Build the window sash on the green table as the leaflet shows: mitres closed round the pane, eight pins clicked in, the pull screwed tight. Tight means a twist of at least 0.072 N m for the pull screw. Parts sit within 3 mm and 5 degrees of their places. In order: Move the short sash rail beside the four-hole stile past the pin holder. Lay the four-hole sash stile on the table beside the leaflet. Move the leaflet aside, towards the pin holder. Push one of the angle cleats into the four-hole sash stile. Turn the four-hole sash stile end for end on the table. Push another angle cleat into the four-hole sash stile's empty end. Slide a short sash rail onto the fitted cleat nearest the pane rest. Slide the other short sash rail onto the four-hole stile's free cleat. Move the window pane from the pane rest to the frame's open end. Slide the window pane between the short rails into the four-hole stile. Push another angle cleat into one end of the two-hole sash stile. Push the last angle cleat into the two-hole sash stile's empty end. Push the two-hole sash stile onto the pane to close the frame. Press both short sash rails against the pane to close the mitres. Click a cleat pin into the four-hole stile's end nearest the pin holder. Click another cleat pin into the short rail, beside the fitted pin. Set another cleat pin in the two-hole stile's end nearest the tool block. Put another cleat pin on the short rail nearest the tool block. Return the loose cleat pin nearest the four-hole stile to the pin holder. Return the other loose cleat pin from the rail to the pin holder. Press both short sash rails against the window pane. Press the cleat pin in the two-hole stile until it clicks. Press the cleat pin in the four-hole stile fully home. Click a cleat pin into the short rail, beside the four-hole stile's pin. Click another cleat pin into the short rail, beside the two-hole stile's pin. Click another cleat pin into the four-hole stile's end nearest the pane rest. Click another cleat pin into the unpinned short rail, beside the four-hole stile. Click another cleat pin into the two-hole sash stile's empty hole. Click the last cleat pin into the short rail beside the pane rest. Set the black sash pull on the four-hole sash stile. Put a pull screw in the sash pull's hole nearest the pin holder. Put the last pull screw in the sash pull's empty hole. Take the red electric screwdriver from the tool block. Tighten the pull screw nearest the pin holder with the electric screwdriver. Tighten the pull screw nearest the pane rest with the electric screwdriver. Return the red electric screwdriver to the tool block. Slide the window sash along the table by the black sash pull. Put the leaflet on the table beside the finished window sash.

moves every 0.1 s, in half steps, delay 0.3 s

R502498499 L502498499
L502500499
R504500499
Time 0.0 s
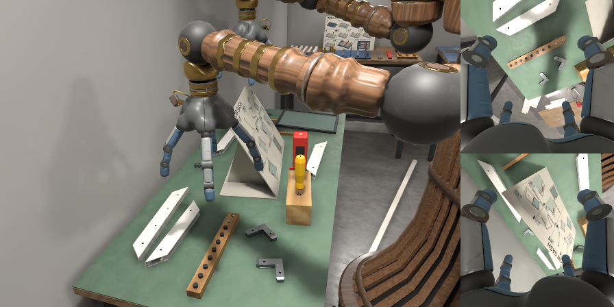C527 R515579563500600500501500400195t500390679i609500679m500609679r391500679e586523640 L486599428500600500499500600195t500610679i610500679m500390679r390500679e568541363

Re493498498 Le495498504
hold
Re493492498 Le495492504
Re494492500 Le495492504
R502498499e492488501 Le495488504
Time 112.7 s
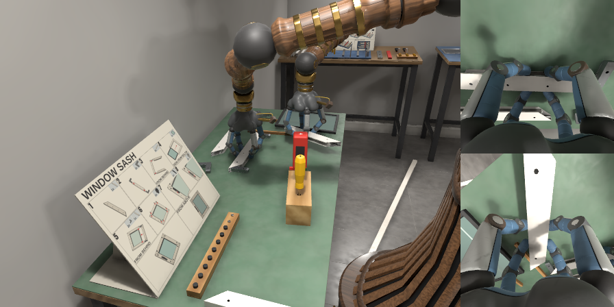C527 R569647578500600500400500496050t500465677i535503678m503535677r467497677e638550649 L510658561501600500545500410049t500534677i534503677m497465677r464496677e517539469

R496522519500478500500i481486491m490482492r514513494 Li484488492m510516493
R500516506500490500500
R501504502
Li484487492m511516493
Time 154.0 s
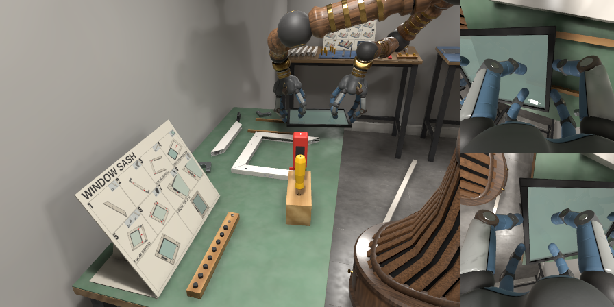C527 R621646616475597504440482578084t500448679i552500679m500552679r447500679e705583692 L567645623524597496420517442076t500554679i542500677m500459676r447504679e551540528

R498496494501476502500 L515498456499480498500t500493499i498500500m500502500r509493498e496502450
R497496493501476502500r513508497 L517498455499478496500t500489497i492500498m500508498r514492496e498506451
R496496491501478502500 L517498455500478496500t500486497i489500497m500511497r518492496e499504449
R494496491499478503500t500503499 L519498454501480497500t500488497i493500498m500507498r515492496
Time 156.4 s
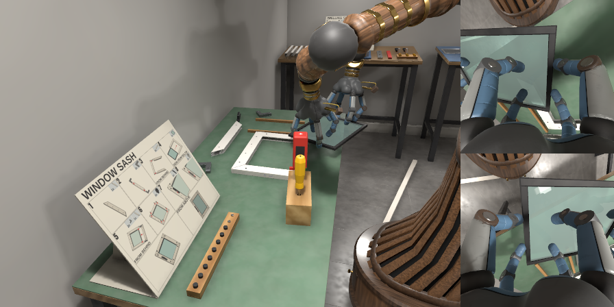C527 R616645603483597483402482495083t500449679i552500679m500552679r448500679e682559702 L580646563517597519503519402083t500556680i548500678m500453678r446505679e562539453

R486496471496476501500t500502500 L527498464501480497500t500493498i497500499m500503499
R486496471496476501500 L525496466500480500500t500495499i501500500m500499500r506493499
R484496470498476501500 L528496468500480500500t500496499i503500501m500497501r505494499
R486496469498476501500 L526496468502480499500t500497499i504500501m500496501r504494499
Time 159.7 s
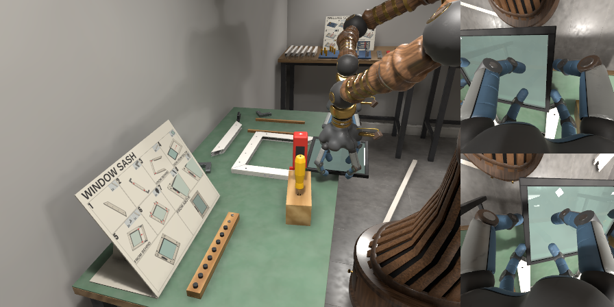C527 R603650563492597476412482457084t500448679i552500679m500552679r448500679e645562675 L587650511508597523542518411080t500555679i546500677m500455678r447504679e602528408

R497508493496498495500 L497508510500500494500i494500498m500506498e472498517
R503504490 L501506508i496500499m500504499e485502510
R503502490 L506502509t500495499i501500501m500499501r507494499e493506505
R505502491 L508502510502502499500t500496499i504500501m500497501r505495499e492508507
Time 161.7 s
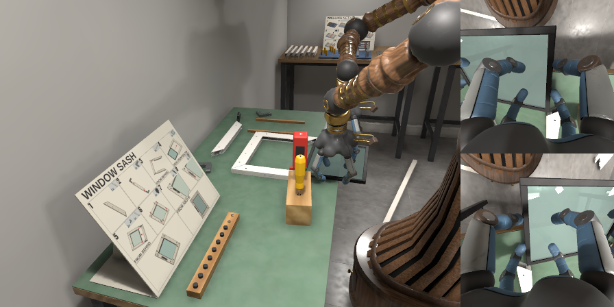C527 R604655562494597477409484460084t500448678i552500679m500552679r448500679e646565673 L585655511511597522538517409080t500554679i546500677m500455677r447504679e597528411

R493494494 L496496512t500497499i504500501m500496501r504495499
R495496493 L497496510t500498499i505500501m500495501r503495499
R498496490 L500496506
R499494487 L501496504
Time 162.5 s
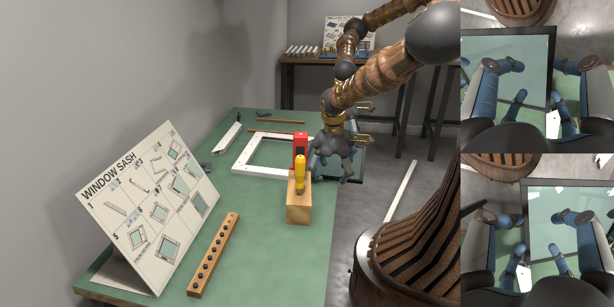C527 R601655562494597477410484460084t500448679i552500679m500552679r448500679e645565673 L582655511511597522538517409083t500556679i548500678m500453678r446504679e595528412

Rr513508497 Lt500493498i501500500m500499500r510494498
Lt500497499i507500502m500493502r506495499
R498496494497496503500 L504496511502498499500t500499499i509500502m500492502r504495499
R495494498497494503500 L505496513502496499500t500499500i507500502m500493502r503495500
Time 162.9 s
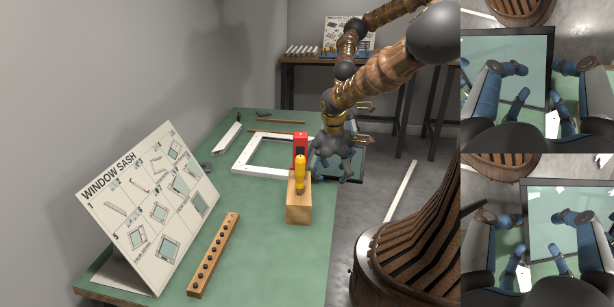C527 R601655562494597477410485460084t500448679i552500679m500552679r448499679e645565672 L582655511511597522538516409069t500552678i538500675m500463675r449503678e596527412

R494494500498492501500r513509496 L505496513503496501500t500498500i505500501m500495501r502495499
R494496500e488486498 L503496514503496501500t500496499i501500500m500498500r504494499
R493496498498496501500 L503496512t500494499i499500500m500501500r506493499
R493496498 L501496513t500493498i496500499m500504499r508493498
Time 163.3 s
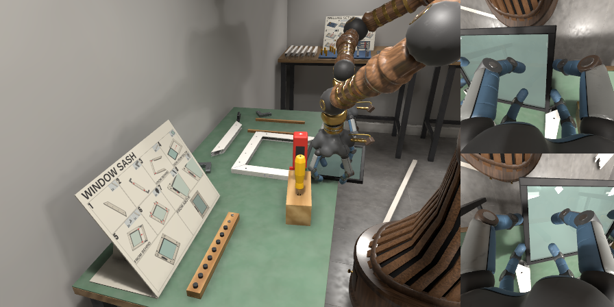C527 R601655562493597476410484459084t500448679i552500679m500552679r448500679e645565673 L582655511511597523540516410081t500555679i547500678m500455678r447504679e596528412

R495496498496496501500 L499496513502500499500t500492498i495500499m500506499r511492498
R494494496 L496496512m500504499r509492498
R494494496 L496496512t500495499i500501500m499500500r507493499
R495496493499498503500 L496496512t500497500i503500501m500497501r505494499
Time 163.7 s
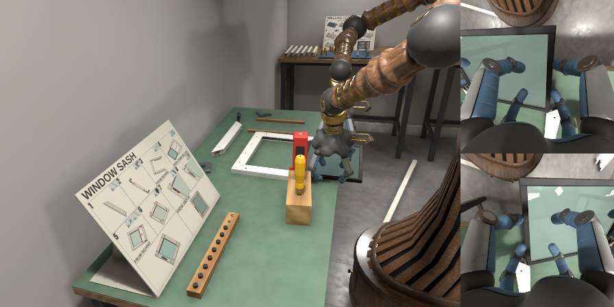C527 R599655564494597476411484457084t500448679i552500679m500552679r448500679e644563673 L582655512510597523542517411079t500554679i545500677m500456677r447505679e596529412

R497496493 Lt500498499i505500501m500495501r504494499
Rr512508496 Lt500498500m500495501r503494500
Li504500501r502495500
Lt500496499i501500500m500499500r504494499
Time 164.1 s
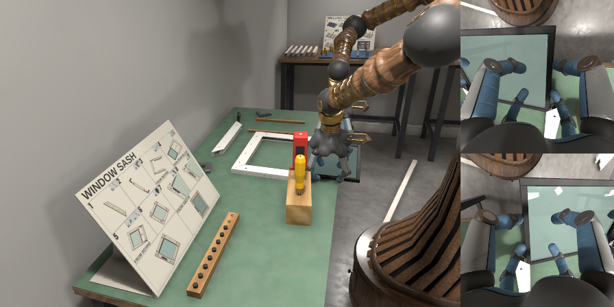C527 R597655564494597476411484457084t500448679i552500679m500552679r448500679e644562673 L580655513510597523542517411078t500554679i545500677m500456677r447504679e595529413

L504496509t500495499i498500500m500502500r506493499
R496496495 L496496512
R490496497 L491496514r507493499
R487496499 L489496515503500501500r506493499
R485496500 L489496515t500497499i501500500m500499500r504493499
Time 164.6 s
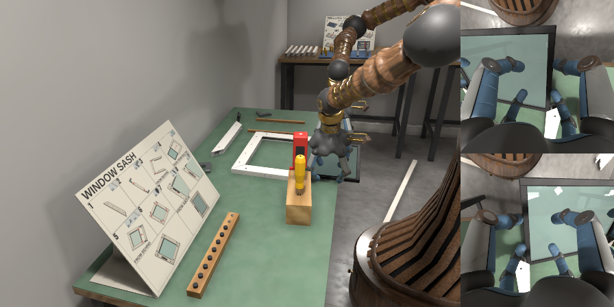C527 R597655564494597476411484457084t500448679i552500679m500552679r448500679e644562673 L580655513510597523542517411082t500555679i548500678m500453678r447505679e595529413

R486496497 L489498515i503500500m500498500r503494499
R488496496 L489498515t500498499m500497500
R492496497 L494496511t500497499
Rr511507497 Lt500493498i497500499m500503499r507492499
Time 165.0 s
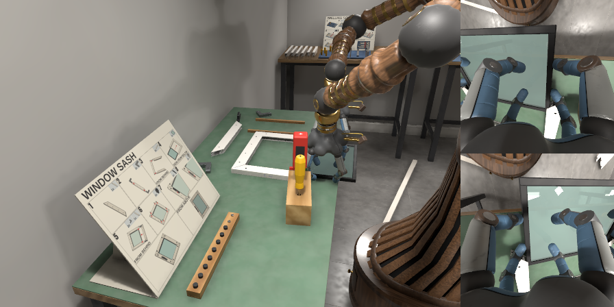C527 R593655566494597476411484457084t500448679i552500679m500552679r449500679e643562673 L577655514510597523542517411080t500555679i546500678m500455678r447505679e593529414

Rt500502499 Lt500489498i492500498m500509498r512491498
L504496509t500486497i487500497m500513497r516491496
R503496492 Lt500489497i492500498m500508498r514492496
R506496489 L508496510t500494498i499500500m501500500r510494497
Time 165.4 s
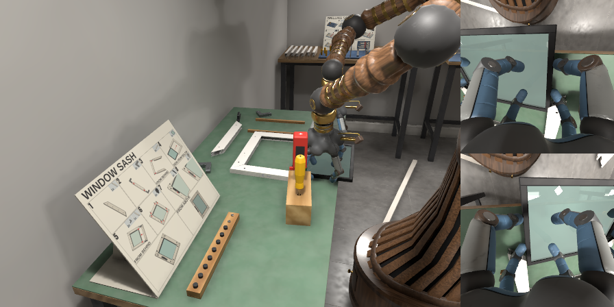C527 R591655566494597476411484457084t500448679i552500679m500552679r449500678e643562673 L574655515510597523542517411083t500555679i548500678m500453678r447505678e592529415

R510496487 L512496508t500497499i506500502m500494502r507495499
R512496487 L514496508t500498499i508500502m500492502r505496499
R511496485t500503500 L513496506t500499500i507500502m500493502r503496500
R507496484 L512496504t500499500i505500501m500495501r502496500
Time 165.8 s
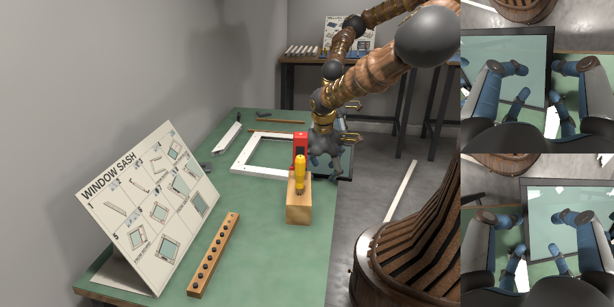C527 R592655567494597477411484457084t500448678i552500679m500552679r448500679e643562673 L575655515510597523542517411069t500551678i538500675m500463675r449502678e592529415

R505496485 L508498503i504500501m500496501
L506498504t500498500i503500501m500497501r502495500
hold
Lt500497499i500499500m500500499r503494499
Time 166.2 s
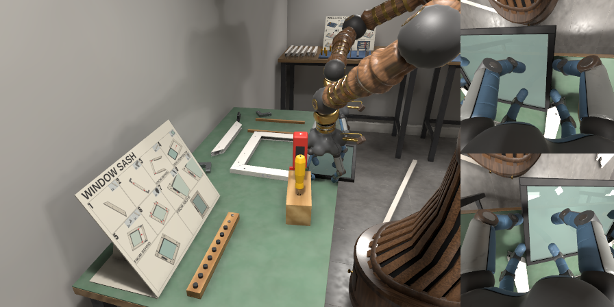C527 R593655565494597476411484457084t500448679i552500679m500552679r448500679e643562673 L576655514509597523542517411080t500554679i546500678m500455678r447504679e593529414

Li500500499m500500499
Rr511508497 Li501500500m500499500r502494500
R503496497 L503498503t500495499i498500499m500502500r505494499
R504496500 L502498499t500492498i494500499m500506499r510493498
R507496502e500494504 L501498497t500491498i492500498m500508498r511493498
R510494505t500500499 L501496497t500494499i496500499m500504499r509495498
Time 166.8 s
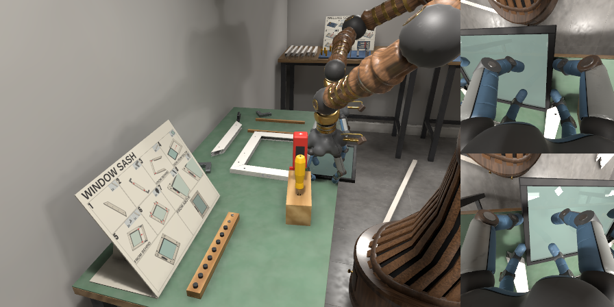C527 R593655565494597476411484457084t500448679i552500679m500552679r448500679e643562672 L576655513509597523542517411083t500555679i549500678m500452678r447504679e594529414

R513488506t500498500r510504498 L502496495t500498500m500500501r506497499
R515478505r508503498 L505494491t500501500i503500501m500497501r503498499
R508456503r505502499 L507482491t500500501i501500501m500499501r504500499
R491442510r497497501 L506470493t500504501i509500502m500491501r495500501
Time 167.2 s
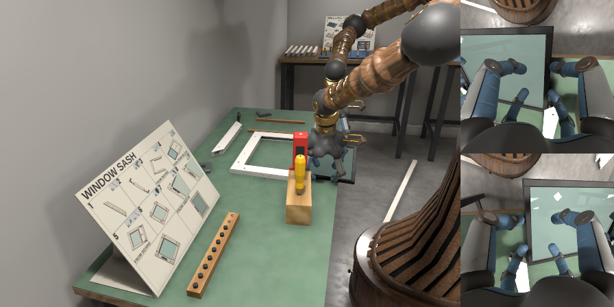C527 R594655566494597476411483457082t500450678i552500679m500552679r452504678e644562674 L576655512510597524542518411069t500547678i543500677m500459676r452501678e594528413

R452458532496500501500r492495502e492466514 L498456505
R415482553494500502500r491495502e497474514 L486448525502500499500m500493501
R397494566494502502500r494497501e499484509 L462464558
R397498566493502503500e496492501 L440486582504498499500
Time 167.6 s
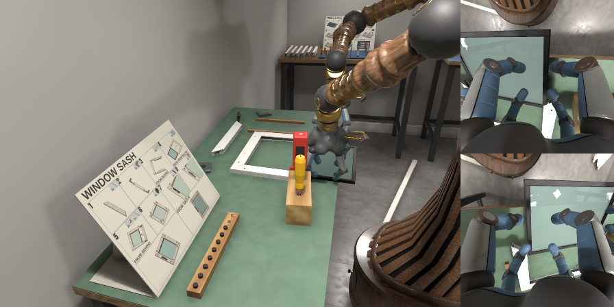C527 R593645568493597475412482456083t500449679i552500679m500552679r456504677e644558677 L577650510510597524542518411077t500549679i548500678m500453678r452500678e596525411

R398498564493502505500e495494498 L420498581506498498500
R409496557495504504500e491496493 L408498562506498500500
R431496544497504503500e490498491 L399496522506498500500
R456496530497502503500e493500492 L396496481504498500500
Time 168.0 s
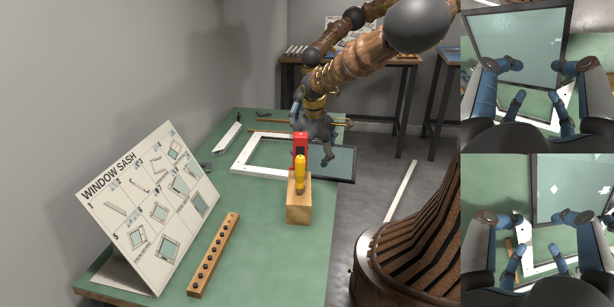C527 R570644582492595470412479458083t500449679i552500679m500552679r449500679e644553679 L566644524511596526543519412083t500551679i552500679m500449679r448500679e587523418

R480496514 L403494454505498502500
L417496442505498502500
L441498448504498500500e512512491
R504498500501500502500 L463498465e507508495
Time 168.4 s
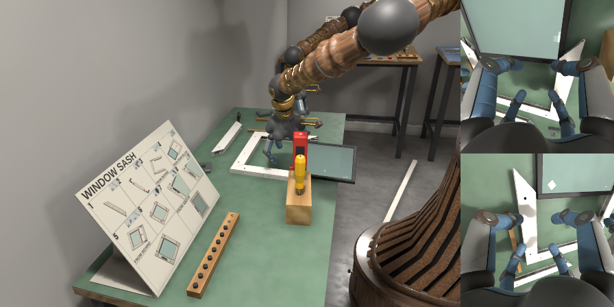C527 R556644591490594468411477460083t500449679i552500679m500552679r449500679e642553678 L543644527511595530544522413083t500551679i552500679m500449679r448500679e578525426

L483498483e502506499
L498498494e497504503
L502498499e497502503
R503498501 Le497502503
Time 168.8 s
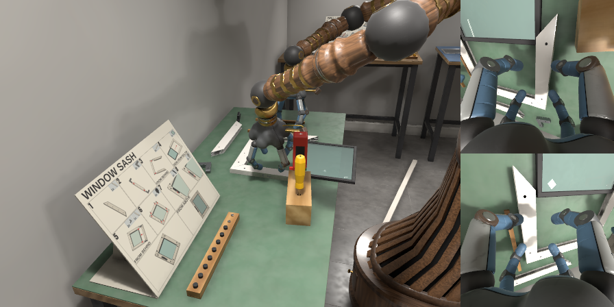C527 R556644591489594468411476460083t500449679i552500679m500552679r449500679e642553678 L531644517511594533545524414083t500551679i552500679m500449679r448500679e581527423

hold
hold
hold
hold
L503498503
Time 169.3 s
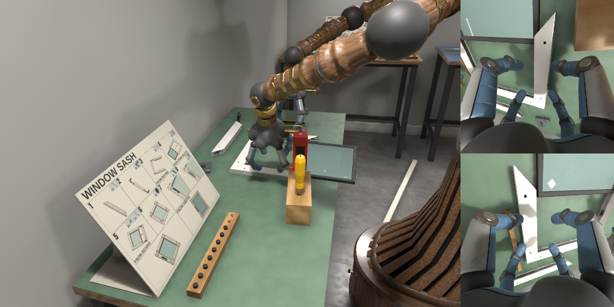C527 R556644591489594468411476460083t500449679i552500679m500552679r449500679e642553678 L530644516511594532545524414083t500551679i552500679m500449679r448500679e582527423

R503498503 L506498504
L506498504
hold
hold
R505520502 L503516503
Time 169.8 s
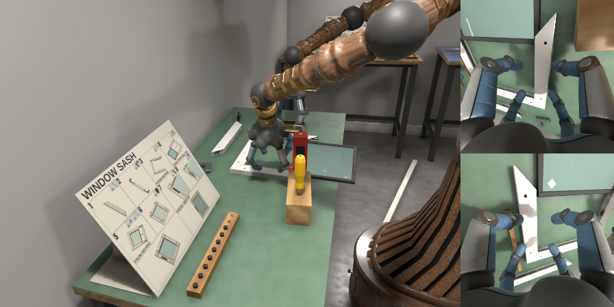C527 R556644591489594468412476460083t500449679i552500679m500552679r449500679e642553678 L531644517511594532545524414083t500551679i552500679m500449679r448500679e581527423

R507542502 L506532504
R506544500 L505538502
R504532499 L503532501e494520511
R503518497 L503522503
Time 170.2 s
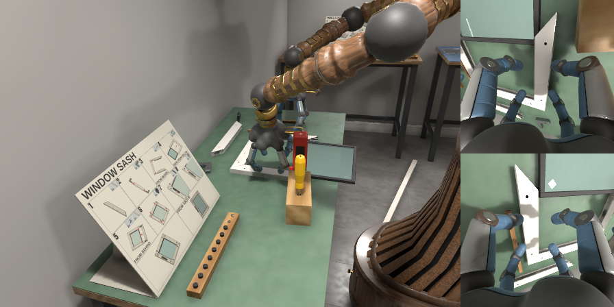C527 R556647591489594468411476460083t500449679i552500679m500552679r449500679e643554678 L531647517511594532545524414083t500551679i552500679m500449679r448500679e581528424

R502508495 L504512505
R502502495 L507504508
R502500495 L507500508
R500498496 L507500506
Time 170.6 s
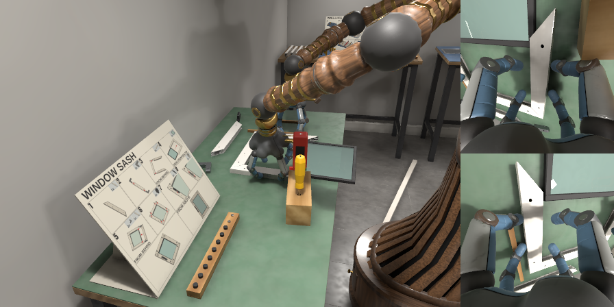C527 R556654591489594468412476460083t500449679i552500679m500552679r449500679e643558676 L531653518511594532545524414083t500551679i552500679m500449679r448500679e580533425

R500498496 Lt500501500
R501498497
R501498497
hold
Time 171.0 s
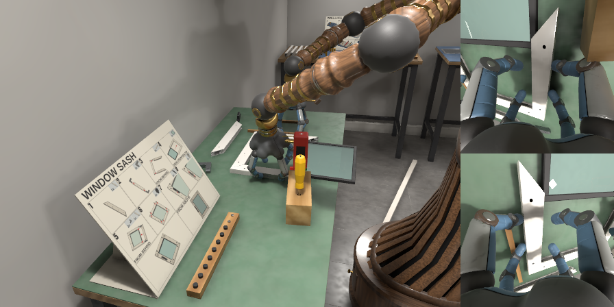C527 R556654589489594468411476460083t500449679i552500679m500552679r449500679e643559675 L532654519511594532545524414083t500552679i552500679m500449679r448500679e580533426

hold
Rr500501500
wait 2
R502498499r500502500 L505498502
R501498497 L506498504t500500501
hold
Rr500502500 Lt500499500
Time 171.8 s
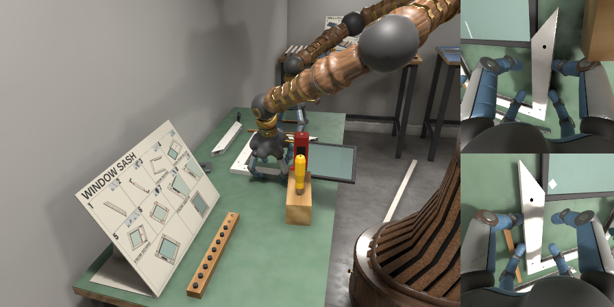C527 R556654589489594468411476460083t500449679i552500679m500552679r448499679e642559674 L532654519511594532545524414084t500552679i552500679m500449679r448500679e580533426

hold
hold
R506490504r500503500 L504486499
R508476510e500484511 L503472497
R506454509r501502500e497474514 L502450499t500499500
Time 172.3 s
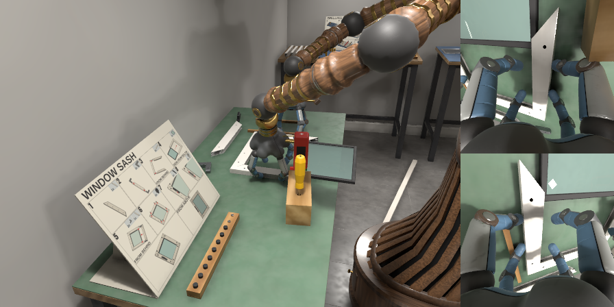C527 R556654589489594468411476460083t500449679i552500679m500552679r448499679e642559674 L532654519511594532545524414084t500552679i552500679m500449679r448500679e580533426

R510440498501500502500r501499500e494470513 L498438512498498501500
R533452468506500504500e489474504 L484452547490500497500
R559474436512502504500r500498500e481482490 L468478581481502495500e409476598
R572492420517502504500e473490474 L456494601476502494500e395486632
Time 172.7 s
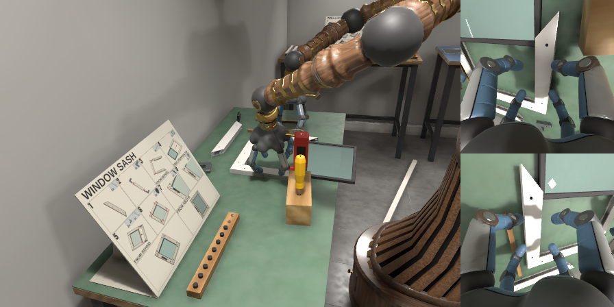C527 R556647590489594468412476460083t500449679i552500679m500552679r448502679e643555677 L532646519511594532545524414083t500551679i552500679m500449679r448500679e580530425

R576498414517502506500e466496462 L453496604474502493500e404492645
R580498413518502508500e461502451 L455496606474502493500e419500654
R581496410518502508500e458506437 L458496602474502495500e431504658
R583498410518502508500e454510426 L464496594477502496500e450508653
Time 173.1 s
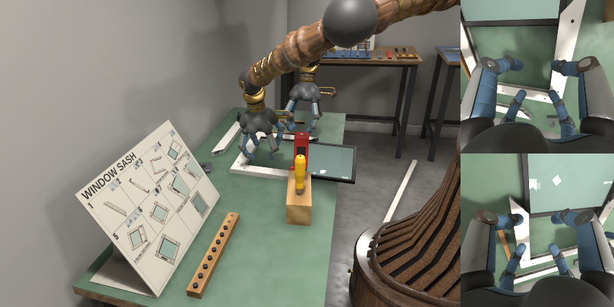C527 R569642576485596478412476459083t500449679i552500679m500552679r448500679e639551676 L524642536515597518545510411083t500551679i552500679m500449679r448500679e565524442

R582500412518502508500e453512413 L466498584480504497500e464514639
R580500413520502507500e453516402 L474498564485502500500e479514611
R578500414520502507500e458518392 L484498543489500500500
R575500417517502506500e464516392 L493498520
